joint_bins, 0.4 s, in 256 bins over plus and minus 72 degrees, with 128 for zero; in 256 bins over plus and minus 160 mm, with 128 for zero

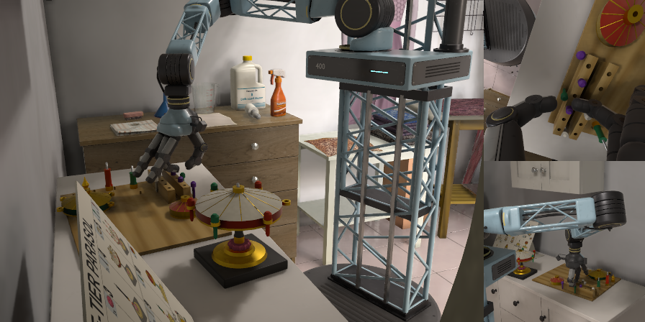R joints 73 81 67 119 -93 65 39, 570 -199 868, 0 0 -100, 100 9 0, 23, tips 0 -24 158, 30 123 159, 0 22 160, -30 125 157. Torso joints 637. Base. Camera 1204 899 1283, -58 -76 -30, -79 61 -2

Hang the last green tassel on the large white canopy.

127 129 127 127 127 127 128 40 128 128 128 128 128 128 128 128 128 128 128 128 128 128 128 128
